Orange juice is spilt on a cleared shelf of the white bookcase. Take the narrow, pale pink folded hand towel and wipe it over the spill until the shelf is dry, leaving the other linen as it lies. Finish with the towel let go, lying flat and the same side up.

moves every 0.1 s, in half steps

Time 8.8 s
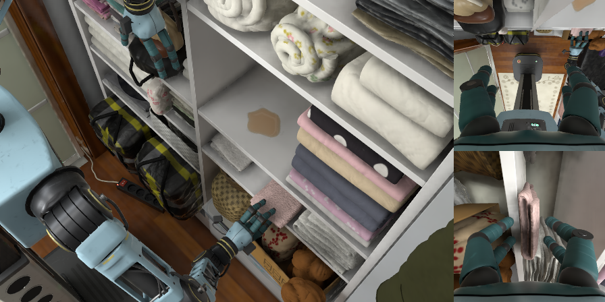C560 R524812383573500569500400500046t519469631i519531631m481531631r481469631e473747305 L455698430500600500569500428112t519566631i519434631m481434631r481566631e385658457

Rt500505500i500495500m500495500r500505500
Rt500505500i500495500m500495500r500505500
Rt500505500i500495500m500495500r500505500
Rt500505500i500495500m500495500r500505500
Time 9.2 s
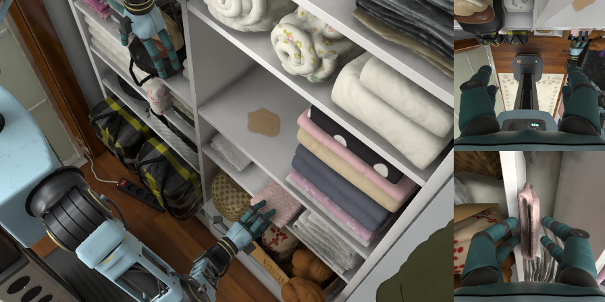C560 R524812383573500569500400500035t519475631i519526631m481526631r481474631e473747305 L455698430500600500569500428112t519566631i519434631m481434631r481566631e385658457

Rt500505500i500495500m500495500r500505500
Rt500505500i500499500m500494500r500505500
Rt500501500i500499500m500499500r500501500
Rt500509497i500486496m500486496r500513496
